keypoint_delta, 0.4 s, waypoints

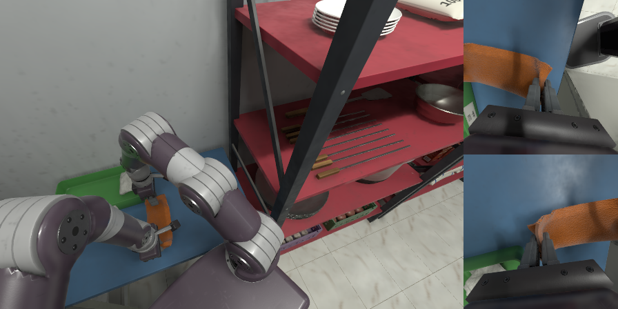R -310 725 377, 4 99 -12, 32 -13 -94, 12. L -253 724 202, -4 99 13, 31 14 -94, 10. Base. Camera 1623, 0 76 65, 100 0 0

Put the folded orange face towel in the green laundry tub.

R493465514496498499478500505 L436466512481498508499499499 B500500500
